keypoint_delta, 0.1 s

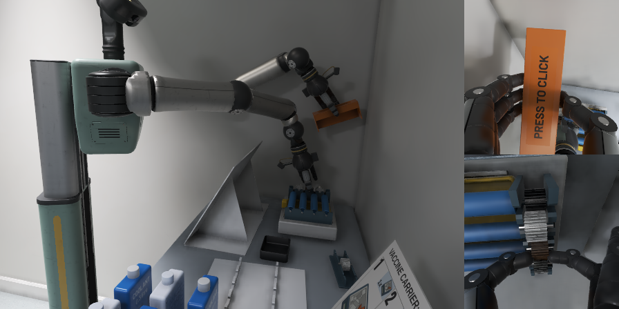R 310 396 1168, 34 94 -4, 20 -3 98, 16, tips 0 -19 128, 23 94 137, 0 15 129, -23 94 137. L 381 102 1206, 63 77 3, -13 14 -98, 38, tips 0 28 144, 23 -28 146, 0 -28 146, -23 -27 146. Base. Camera 499, 1 23 97, 100 -3 0

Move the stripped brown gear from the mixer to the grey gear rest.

R499500498503500515497501485t500503499i500498501m500497499r500498501 L500500500502498514498502486t500455474i500527490m500528490r500528490 B500500500
